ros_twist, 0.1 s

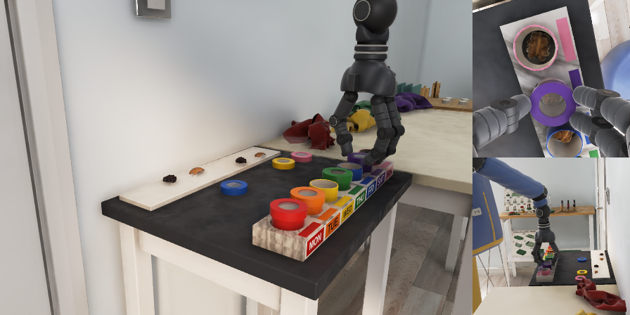R 624 -92 70, 0 0 -100, -100 -5 0, 43, tips 0 -33 176, 15 33 178, -15 32 178. Camera 122 525 274, 81 -51 -28, -53 -85 1

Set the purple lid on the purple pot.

twist: {linear: {x: 0.000, y: 0.000, z: 0.000}, angular: {x: 0.00, y: 0.00, z: 0.00}}
gripper: {position: 0.046}
thumb: {thumb_x: 0.000, thumb_y: -0.013, thumb_z: 0.002}
index: {index_x: 0.000, index_y: 0.012, index_z: 0.001}
middle: {middle_x: 0.000, middle_y: 0.011, middle_z: 0.000}
